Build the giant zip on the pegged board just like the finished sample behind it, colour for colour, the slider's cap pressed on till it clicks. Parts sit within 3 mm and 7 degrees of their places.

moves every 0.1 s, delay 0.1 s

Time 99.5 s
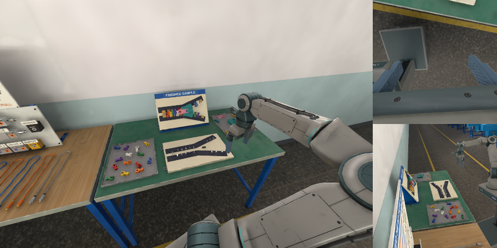C534 R559613369500600500586500552110e583554283 E469534

hold
B503500495
B511500482
B523499463
R500500501 B533498446
B540498435
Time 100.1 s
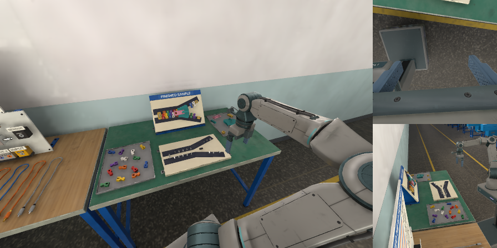C534 R559613369500600500586500552110e584554283 E469534

R501500500 B543497431
B543497431
B539498437
B531498451
B521499467
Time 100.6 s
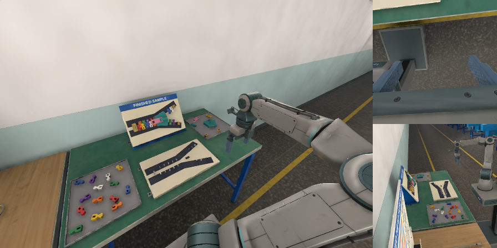C534 R559613368500600500586500552110e584554282 E469534

R500500499 B510499484
B503500490
R499500500 B501500479
R500500500 B503499458
B504499441
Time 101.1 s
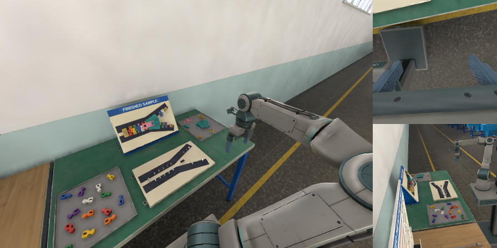C534 R559613369500600500586500552110e583554284 E469534

R501500499 B505499431
B506499430
B506499434
B505499445
B503499459
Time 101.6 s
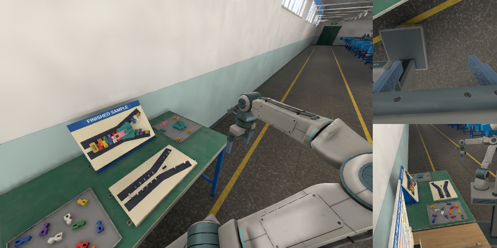C534 R559613368500600500586500552110e583554284 E469534

B502500477
R499500501
hold
hold
hold
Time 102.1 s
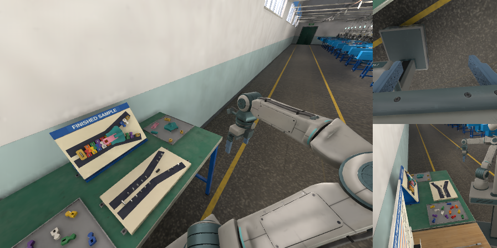C534 R559613369500600500586500552110e583554283 E469534

hold
hold
E508503
E531511
E565522
E598533
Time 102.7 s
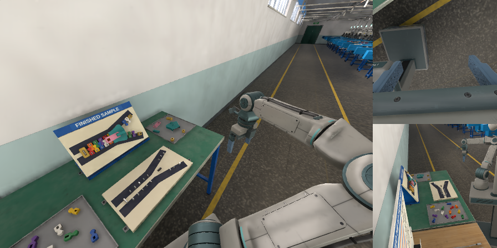C535 R563613367500600500587500549110e585554281 E471535

E620540
E625542
E611537
E580527
hold
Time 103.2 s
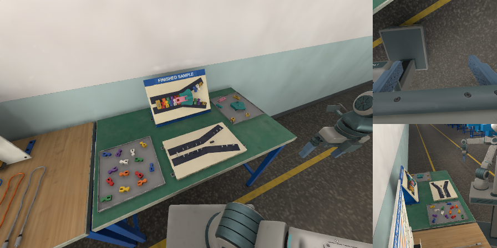C546 R627609314500600500600500496110e600550230 E503546

hold
hold
hold
hold
hold
hold
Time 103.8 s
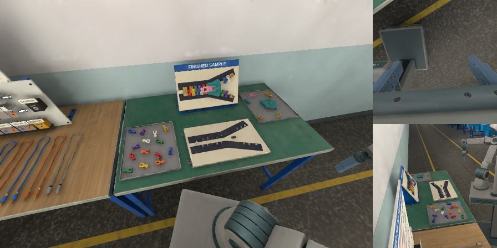C549 R638608294500600500598500480110e598549215 E512549

R492501502500501500460
R481502505500502500460
R464504509500503500460
R450505513500504500479e483487500
R441507516500505500500e482486502
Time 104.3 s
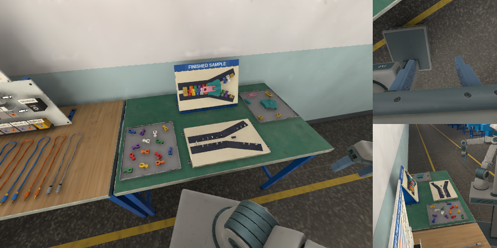C549 R628609296500600500597500477054e595546215 E512549

R438507517500505500500e482485505
R437508516500505501500e482485508
R437508516500506501500e484485510
R437509516500506501500e485485513
R437509517500505501500e486484517
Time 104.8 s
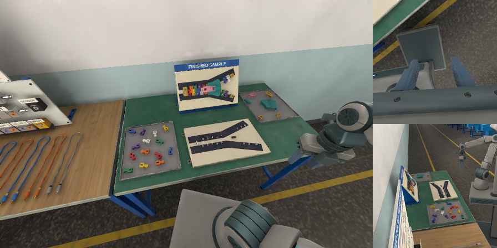C549 R596613304501600499595499467053e586538218 E512549

R437510517500505501500e486484520
R437510516501506501500e486484524
R437510516501506500500e484483527
R437510517500505501500e482482532
R437511517500505501500e478483536
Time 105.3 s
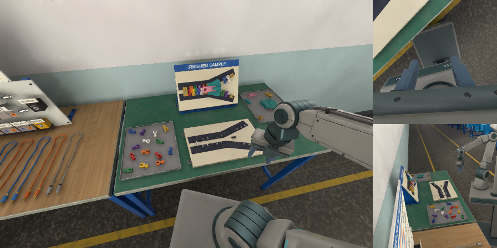C549 R564619312501600500591499458053e577530229 E512549

R437511517500505501500e474483537
R437511516501505501500e469485538
R437512517501505501500e464487538
R437513517500506501500e459489538
R437513517500506501500e455492537
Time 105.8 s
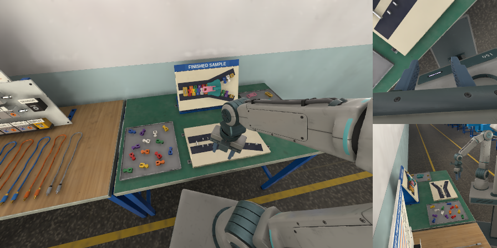C549 R532625320501600500587499450053e562521249 E512549

R437513517501505501500
R437515517501505501500
R438516517500505501500
R438517517500505501500
R438519516501505501500
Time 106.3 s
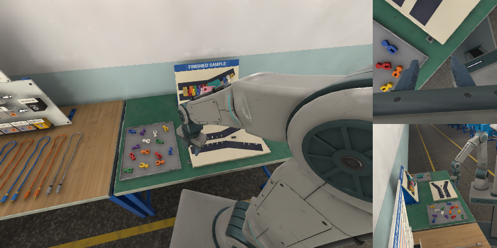C549 R501633328501600499581498442053e537520266 E512549

R438521516501505501500
R440524516501505501500e446518523
R442527516500505501500e447522521
R447532514500504501500e450525521
R455535512500503501500e457527520
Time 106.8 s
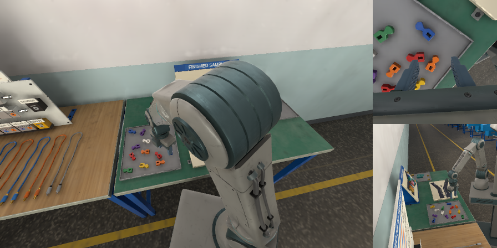C549 R471646336501600499575499434053e510528279 E512549

R471531508501502501500
R485523504
R494511502
R498504501
R499500501500500501500
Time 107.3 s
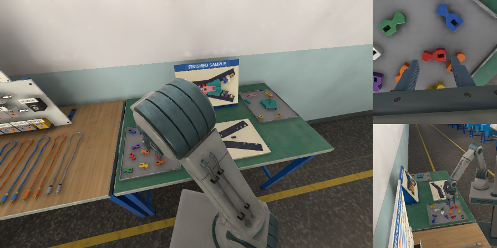C549 R461658339501600500574499432053e495537286 E512549

hold
hold
R500506500
R501512501501500500500
R501515501
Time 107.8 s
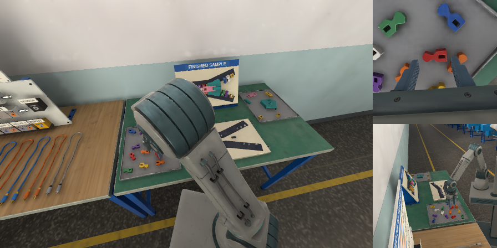C549 R460659339500600500574500432053e495537287 E512549

R500513500
R500508500
hold
hold
hold
R500500500500500500460
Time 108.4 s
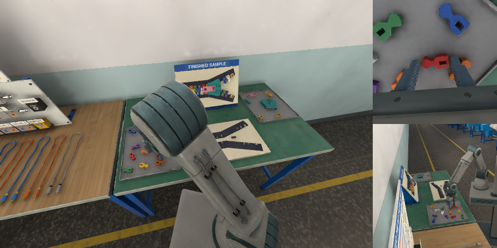C549 R461664339500600500574500432053e493540289 E512549

R501500500500500500460
R501500500500500500460
R500500500500500500490
R500495500500500500490
R500487500500500500490
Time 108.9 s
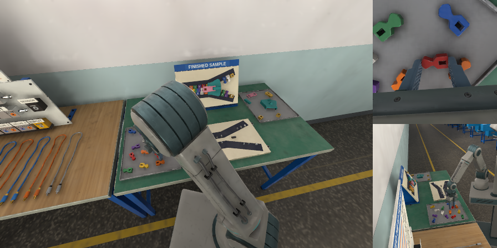C549 R461664339500600500574500432044e493540289 E512549

R510478502500503500500
R526471506500507500500
R542473511500512500500
R553479514499516500500
R558488516499518500500
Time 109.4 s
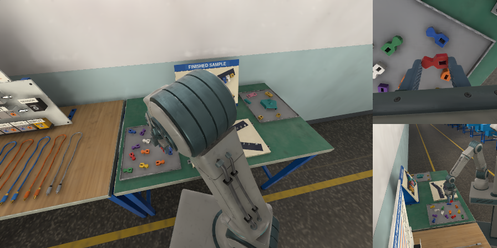C549 R473652342500600501565501424044e501533285 E512549

R560493516500518500500
R561497516500518500500
R561499516500518500500
R559504516500517499500
R557508515500516499500
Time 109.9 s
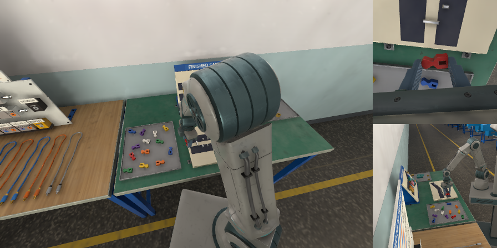C549 R504649351499600500537500407044e514529288 E512549

R547511512500514500500
R530512508500509500500
R515510504500505500500
hold
R501501500
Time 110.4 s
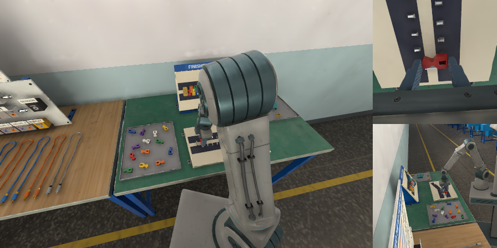C549 R521654355499600500520500402044e518531295 E512549

hold
hold
R500504500500499499500
R501508499
R500510499500500499500
R500509500
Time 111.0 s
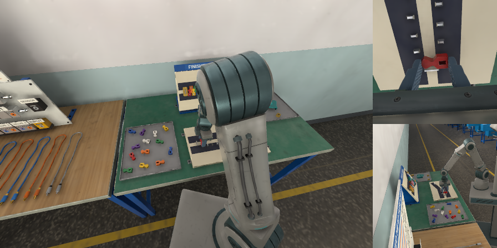C549 R521656355500600500521500402044e517532297 E512549

R500508500
R500507500
R500504500
hold
hold
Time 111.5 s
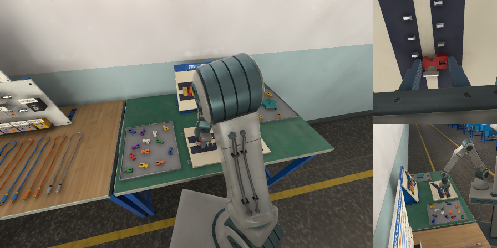C549 R521660355501600500520500402044e516533299 E512549

R500500500500500500510
hold
hold
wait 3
R500496500e497498496
R499488499501499500500
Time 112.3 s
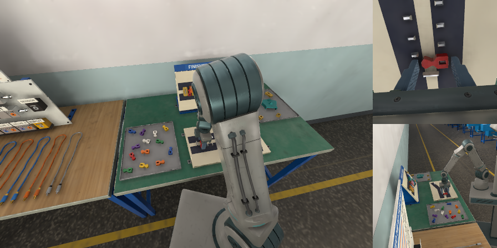C549 R521660355501600500520500402054e516533299 E512549

R486481497501493500500
R467478494500483500500
R450481493499474500500
R441486491500469500500
R438491490500468500500
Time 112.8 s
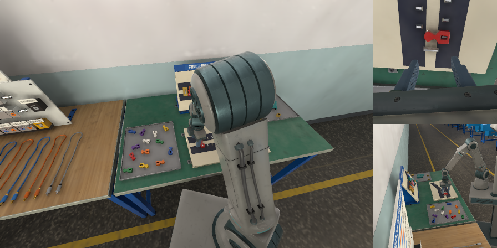C549 R509652353500600500540500409054e515530291 E512549

R436495489500467500500
R436499490500467500500
R436500490500467500500
R437502490500468500500
R437504490499468501500
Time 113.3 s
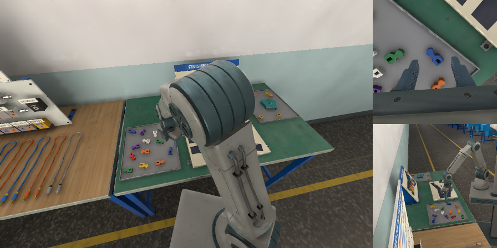C549 R476649348501600501584500446054e506532288 E512549

R439509490499468501500
R442512491500470501500
R453515492500476501500e474519506
R470516495500485501500
R486513498500492501500
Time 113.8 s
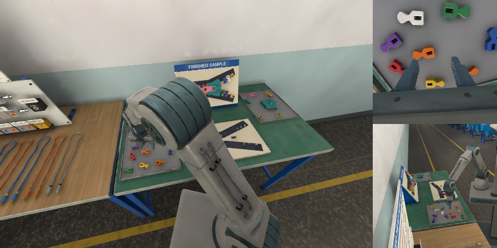C549 R447654343500600500600500497054e494541292 E512549

hold
hold
hold
hold
R500507500
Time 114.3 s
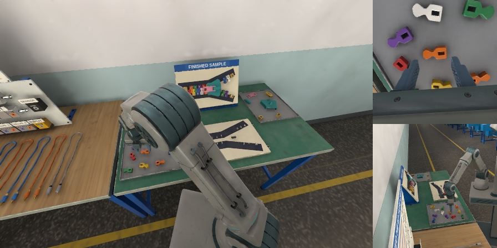C549 R443657342500600500600500504054e491543293 E512549

R500513499501500499500
R500516499
R500513500
R500508500
hold
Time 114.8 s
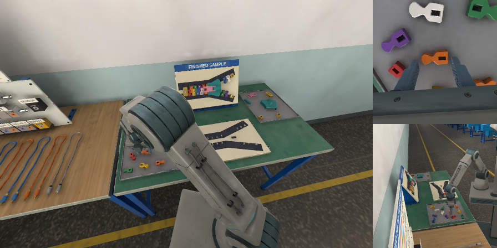C549 R443663342501600501600499504054e488546294 E512549

hold
hold
R501500500500500500460
R501500500500500500460
R500500500500500500460
R500499501500500500490
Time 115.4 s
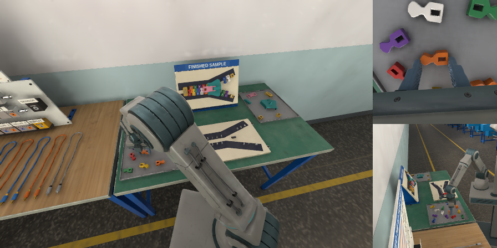C549 R443664342501600501600499504044e488546294 E512549

R500498500500500500490
R500492500500500500490
R503484500500499500500
R517476504500490501500
R535473508500480501500
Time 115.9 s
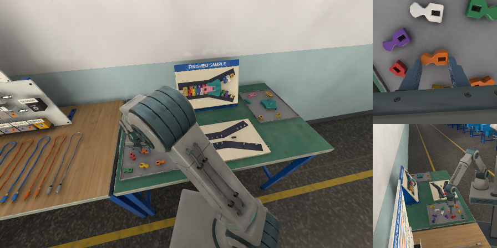C549 R443661342501600501600499504044e490544293 E512549

R549477511500472500500
R555484512500467499500
R558490513500465499500
R560492513500465500500
R560495513500465500500
